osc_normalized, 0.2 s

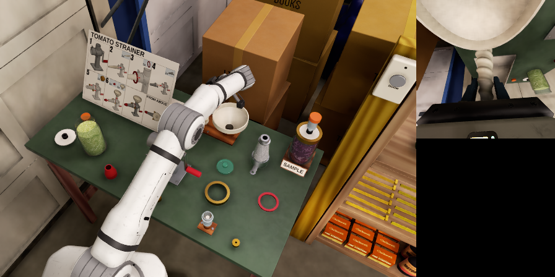R 758 -171 157, 27 62 -74, -92 40 0, 34. Camera -137 -260 1111, 59 4 -81, 9 -100 2

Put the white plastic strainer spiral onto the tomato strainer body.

[-0.004, 0.002, 0.075, 0.000, 0.000, 0.000, 0.66]
